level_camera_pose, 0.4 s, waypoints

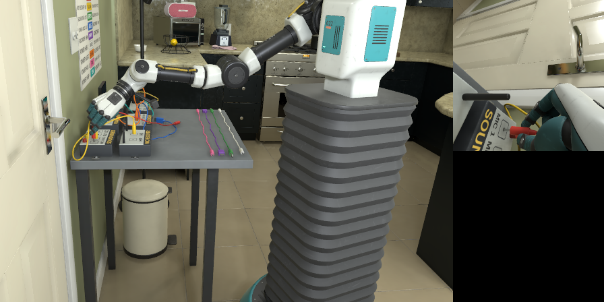R -396 406 1240, -61 79 2, -9 -5 -99, 1, tips 14 35 125, 16 57 126, 7 45 62, -10 44 56, -22 42 51. Base. Camera 1338, 2 34 94, 100 -6 0
R401601560439579502491495401001t500500500i500500500m500500500r500500500l500500500 B500500500

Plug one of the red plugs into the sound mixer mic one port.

R402604560439579502490495401000t501515495i502484494m500500501
